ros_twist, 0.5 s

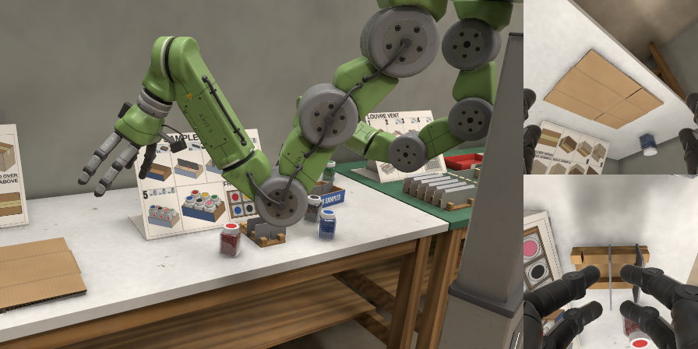R 497 -85 135, 8 26 -96, -95 31 0, 17, tips 18 -16 147, 18 16 147, -18 16 146, -18 -16 146. L 477 486 302, 39 25 -89, -41 91 8, 126, tips 18 74 147, 18 -74 147, -18 -74 147, -18 74 147. Base. Camera -274 974 594, 60 -74 -30, -76 -64 7

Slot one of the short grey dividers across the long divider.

right_twist: {linear: {x: 0.018, y: 0.052, z: -0.032}, angular: {x: 0.01, y: -0.01, z: 0.00}}
right_gripper: {position: 0.017}
right_thumb: {thumb_x: 0.000, thumb_y: 0.000, thumb_z: 0.000}
right_index: {index_x: 0.000, index_y: 0.000, index_z: 0.000}
right_middle: {middle_x: 0.000, middle_y: 0.000, middle_z: 0.000}
right_ring: {ring_x: 0.000, ring_y: 0.000, ring_z: 0.000}
left_twist: {linear: {x: 0.000, y: 0.000, z: 0.000}, angular: {x: 0.00, y: 0.00, z: 0.00}}
left_gripper: {position: 0.126}
left_thumb: {thumb_x: 0.000, thumb_y: 0.000, thumb_z: 0.000}
left_index: {index_x: 0.000, index_y: 0.000, index_z: 0.000}
left_middle: {middle_x: 0.000, middle_y: 0.000, middle_z: 0.000}
left_ring: {ring_x: 0.000, ring_y: 0.000, ring_z: 0.000}
cmd_vel: {linear: {x: 0.000, y: 0.000}, angular: {z: 0.000}}
